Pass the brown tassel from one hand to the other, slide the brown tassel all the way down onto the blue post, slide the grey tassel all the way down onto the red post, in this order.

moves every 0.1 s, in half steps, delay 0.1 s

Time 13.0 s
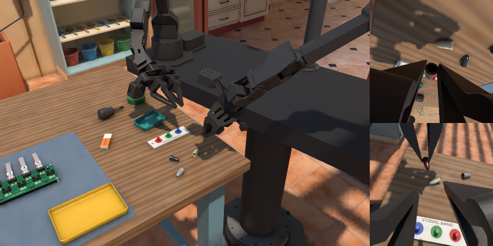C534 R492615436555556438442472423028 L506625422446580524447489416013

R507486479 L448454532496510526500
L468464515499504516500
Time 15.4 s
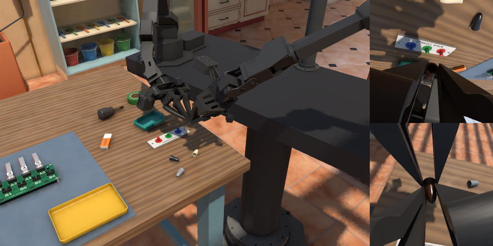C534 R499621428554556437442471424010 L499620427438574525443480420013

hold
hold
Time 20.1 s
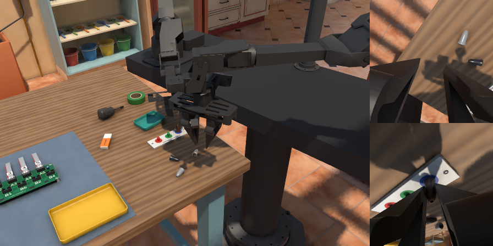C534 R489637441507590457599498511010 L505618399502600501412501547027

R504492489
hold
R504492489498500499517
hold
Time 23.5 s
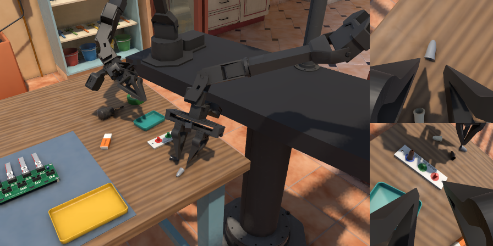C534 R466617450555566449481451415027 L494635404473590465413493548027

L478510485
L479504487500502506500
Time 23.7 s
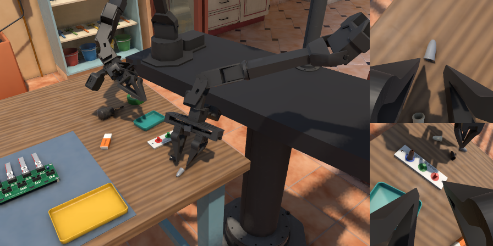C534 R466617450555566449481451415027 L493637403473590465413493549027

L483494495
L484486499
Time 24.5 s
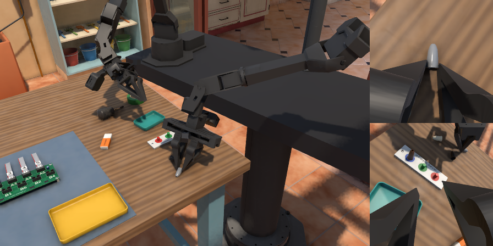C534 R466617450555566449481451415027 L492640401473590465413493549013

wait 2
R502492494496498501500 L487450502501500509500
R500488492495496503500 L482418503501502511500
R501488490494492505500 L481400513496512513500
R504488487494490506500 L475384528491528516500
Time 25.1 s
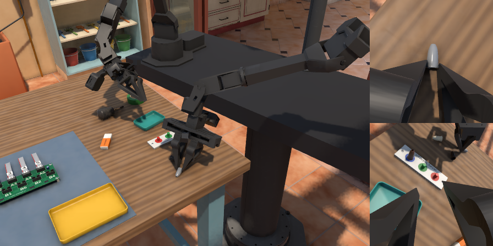C534 R466617450555566449481450415027 L492640401473590465413493549013

R505486485491488508500 L466390556478552523500
R507488485491488508500 L459410584469574524500
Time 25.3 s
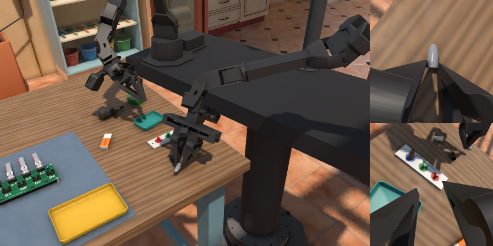C534 R466617449555566450483450415027 L491634402470589465416493553013

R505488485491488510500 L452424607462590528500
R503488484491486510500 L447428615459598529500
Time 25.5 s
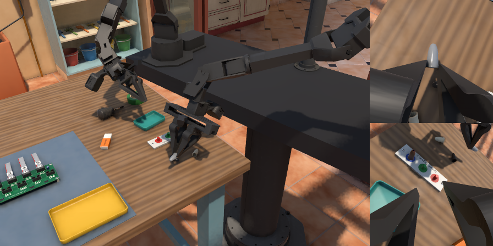C534 R467617449556567451487448415027 L489630407461585464427495568013

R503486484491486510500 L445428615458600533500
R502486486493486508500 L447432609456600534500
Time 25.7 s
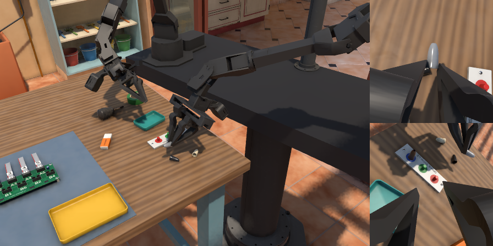C534 R467618448556567452491447416027 L485629416447578468449501586013

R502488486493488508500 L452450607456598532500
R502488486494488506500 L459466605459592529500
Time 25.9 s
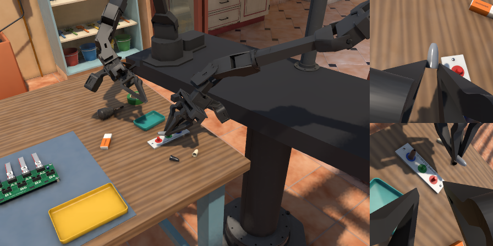C534 R467617448556568453495446416027 L481627425434571475475510596013

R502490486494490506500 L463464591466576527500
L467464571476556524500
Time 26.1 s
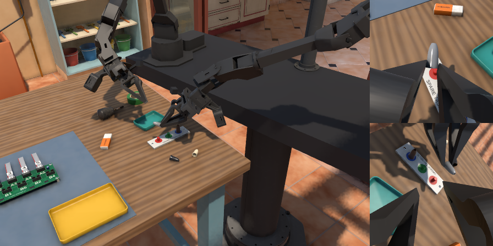C534 R468617447556569454499445416027 L478626433424563486500521598013

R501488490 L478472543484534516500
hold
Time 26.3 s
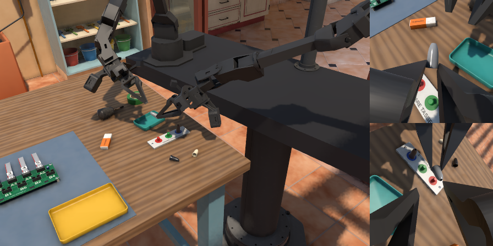C534 R468618447556569455501445417027 L476624439418558496516529594013

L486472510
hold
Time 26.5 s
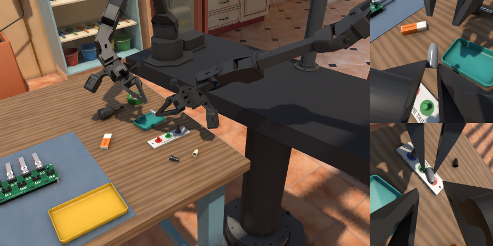C534 R468618447556569455501445417027 L475625441417556499521532592013

hold
R505488489496500511500 L490474505
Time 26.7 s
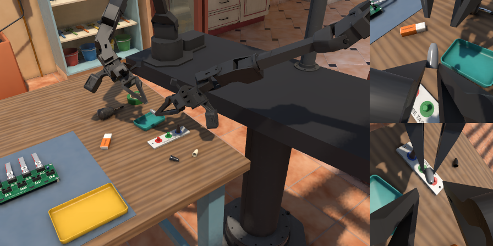C534 R468618447556569455501445417027 L475625441417556499522533592013

R515492486498504520500
R525508481500506525500
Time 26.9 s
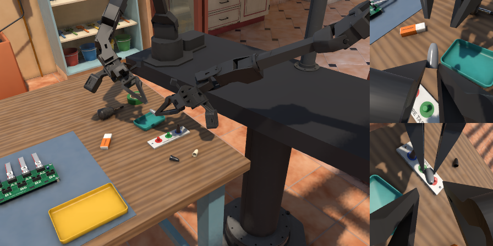C534 R468618447556570455502445416027 L475624441417556500522533592013

R532518477500504525500
R525512472496502520500
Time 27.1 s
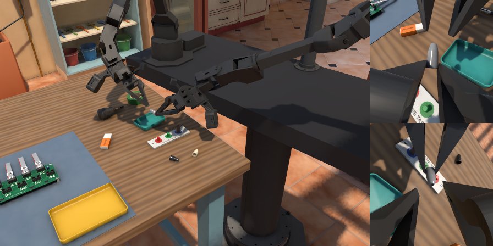C534 R469620446550574456503447415027 L475624441417556500522533592013

R513502471
R503496478494500505500
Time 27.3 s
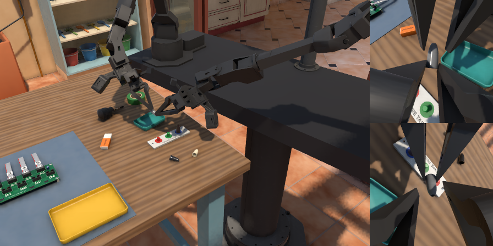C534 R472622444545577456506448415027 L475624441417556500522533592013

hold
hold
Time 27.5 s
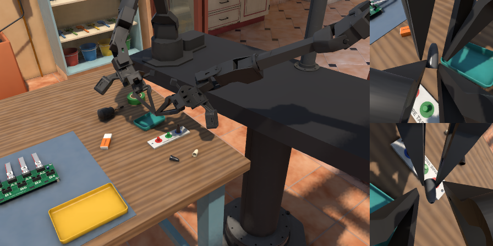C534 R473623443544578456507448415027 L475625441417556499522533592013

R498486487
R498486487494500500473
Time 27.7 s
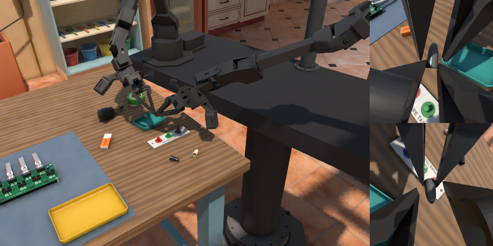C534 R473623443544578456507448415027 L475625441417556499521533592013

hold
hold
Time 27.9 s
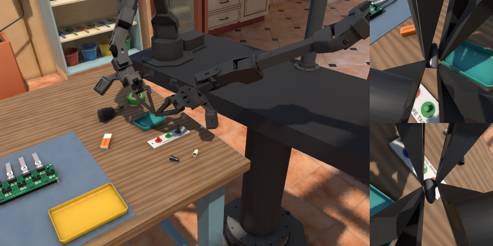C534 R473624443544578455507447415010 L475625441417556499521533592013

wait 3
L492474512502502507514
hold
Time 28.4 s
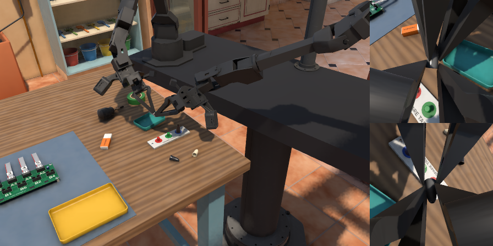C534 R473624443544578455507447415010 L474625441417556499521533592013

hold
hold
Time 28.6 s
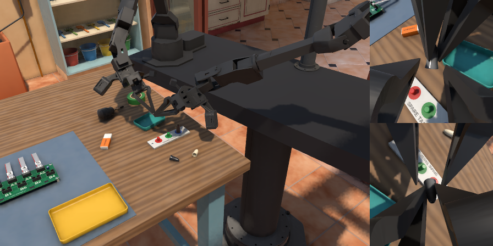C534 R473623443544578455507447416010 L474624441417555499521533592027

hold
L494476506
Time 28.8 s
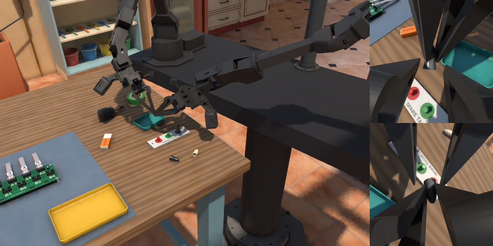C534 R473623443544577455507447416010 L474624441417555499521533592027

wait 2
R493472489493500502500 L506456508
R487460488491500503500 L523438507502500507500
R483454488489494509500 L551420499501498504500
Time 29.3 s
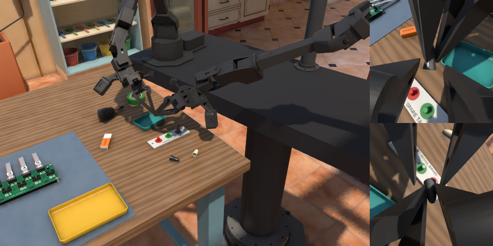C534 R473623443544577455507447416010 L474624441417555499521533592027

R481454488486486519500 L573398487497496503500
R487466481480466536500 L595400463488492498500
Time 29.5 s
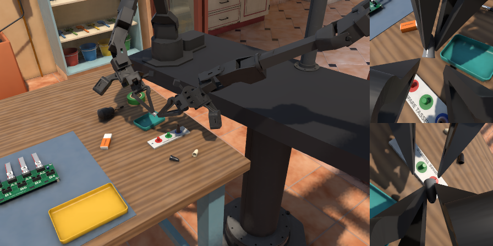C534 R472623443544578455508447416010 L478624441418557499521532592027

R497482476475446553500 L606416441485486493500
R507488464468430568500 L597432436486486491500
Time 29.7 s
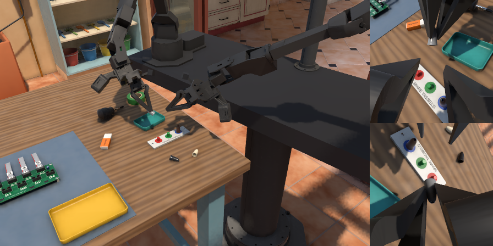C534 R471623443542580457517446418010 L485619439419558496521534592027

R514492456466420575500 L580444445490488493500
R515494452467414580500 L551452466
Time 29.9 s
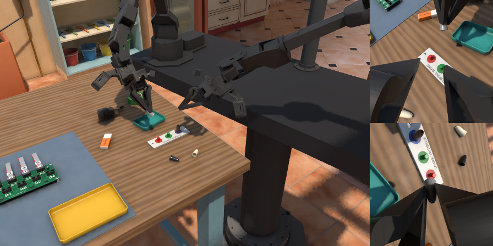C534 R471623441536583458541446427010 L494616434421561490518538591027

R514498454469412580500 L525458481497496501500
R514498454471412579500
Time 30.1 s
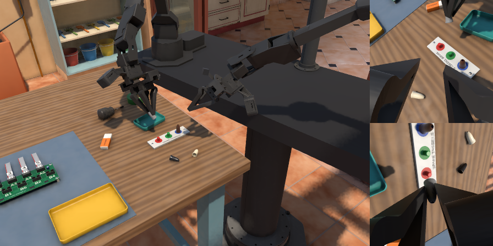C534 R472624439527587458569452445010 L500615431424563487517540590027

R514500454472414575500
R514510462478424564500
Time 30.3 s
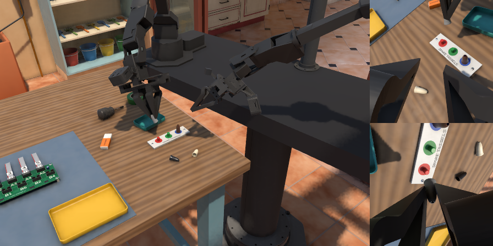C534 R474625436519589458589467469010 L501615430424564486517541590027

R511520472484440552500 L498462499
R506524481490462532500
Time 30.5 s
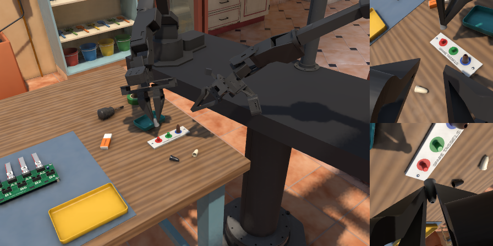C534 R475626434511589456598484493010 L501615430425564486517541590027

R502518486
R500510492
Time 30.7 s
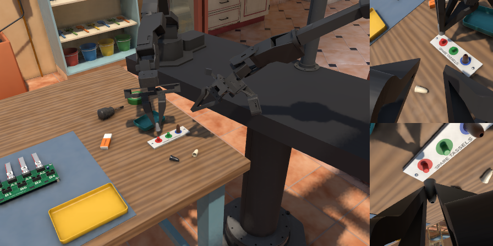C534 R476629432507589455600495507010 L501615430425564485517541590027

hold
hold
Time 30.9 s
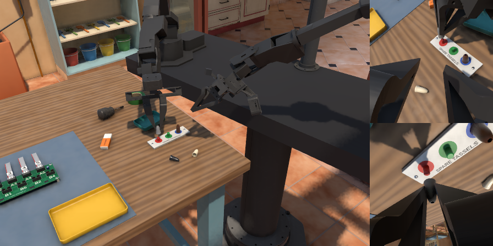C534 R476631432506589455600498509010 L501615430425564485517541590027

hold
R499492491496500501500
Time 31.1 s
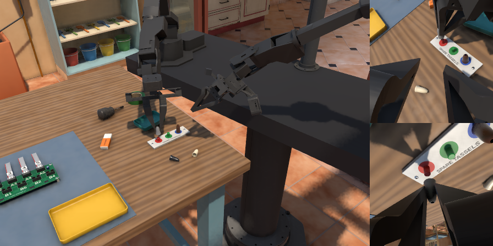C534 R476631432506589455600498509010 L501615430425564485517541590027

R495492488
R496494486
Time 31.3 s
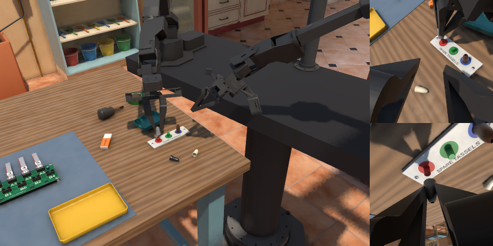C534 R476631432506589454600498509010 L501615430425564485517541590027

R496494486498502499500
hold
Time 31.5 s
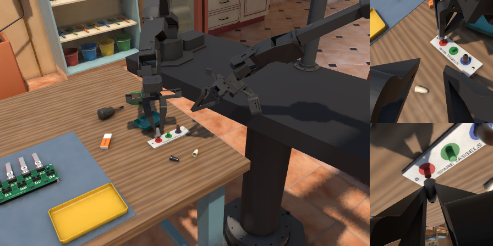C534 R476632432506589455600498510010 L501615430425564485517541590027

hold
R495486488
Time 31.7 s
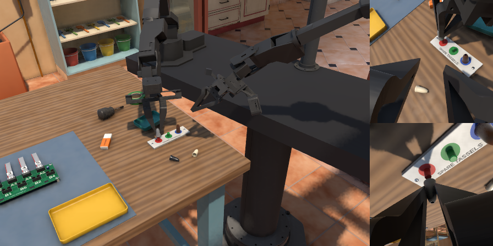C534 R476633431506589455600497509010 L501615430425564485517541590027

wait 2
R495492494498500499500
R496498501
R496500501500500500500
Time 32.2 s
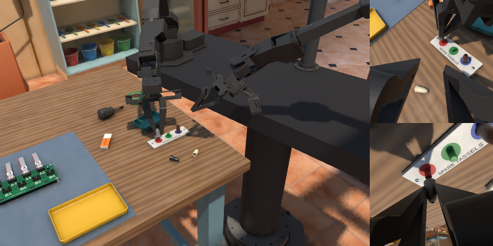C534 R476633431506589455600497509010 L501615430425564485517541590027

hold
hold
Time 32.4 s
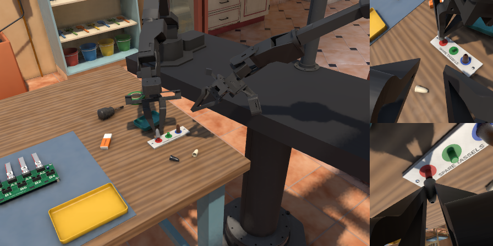C534 R475633432507589456600497509010 L501615430425564485517541590027

hold
R499494497
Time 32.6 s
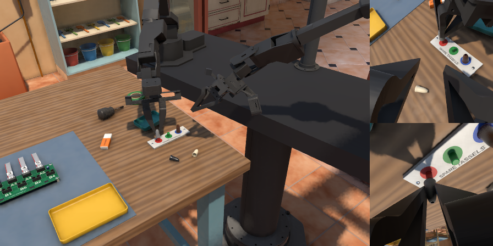C534 R475634432506590456600497509010 L501615430425564485517541590027

R501496498
R502496494498500499500
R503498490
R504502489
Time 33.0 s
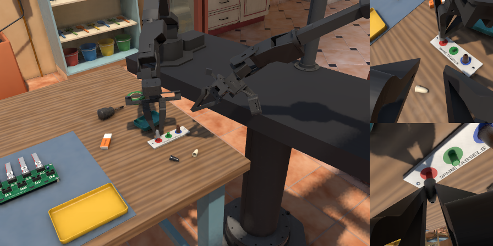C534 R475634432506590456600497509010 L501615430425564485517541590027

R504506489
R504504489498500499500
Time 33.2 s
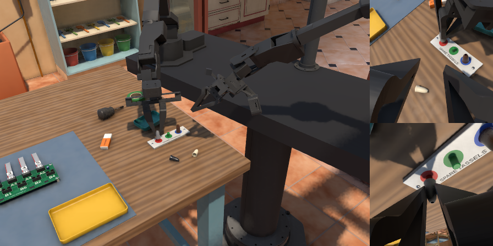C534 R476635432507590457600497509010 L501615430425564485517541590027

R504502489
hold
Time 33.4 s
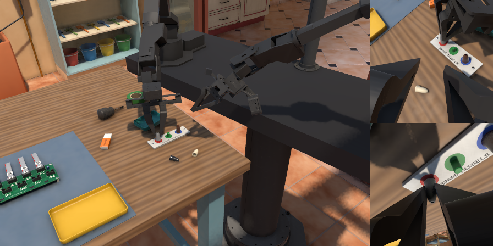C534 R476637432507590457600497509010 L501615430425564485517541590027

hold
hold
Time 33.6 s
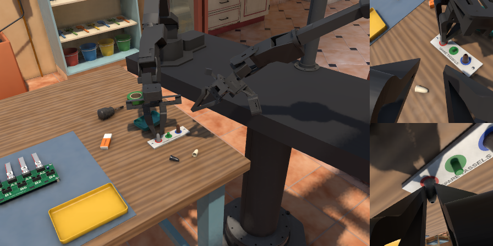C534 R476637432507590457600497509010 L501615430425564485517541590027

R503492490497500501517
hold
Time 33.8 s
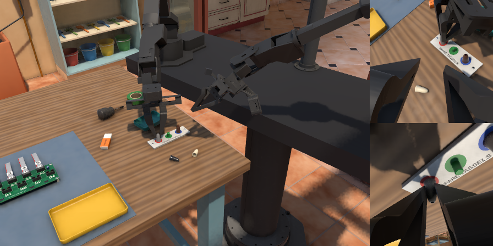C534 R476637432507590457600497509013 L501615430425564485517541590027

R504490489
hold
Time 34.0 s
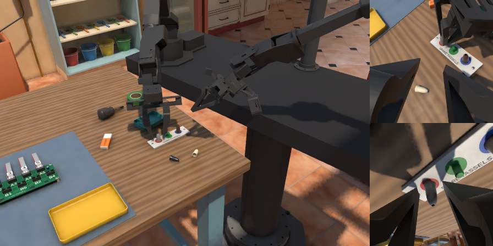C534 R476638432506591458600497509027 L501615430425564485517541590027

hold
hold
R498464493494500500500
